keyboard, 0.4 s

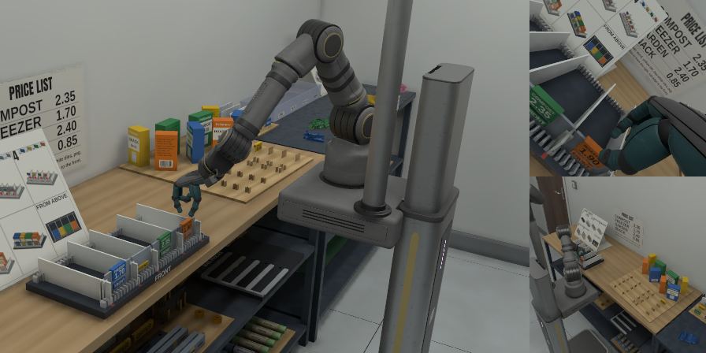R -148 647 1407, -4 100 2, -89 -5 44, 9, tips 13 24 104, 13 55 105, 5 37 62. Base. Camera 757, 2 36 93, 100 -6 0

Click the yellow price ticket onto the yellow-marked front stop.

> a23 r17 w34 l1
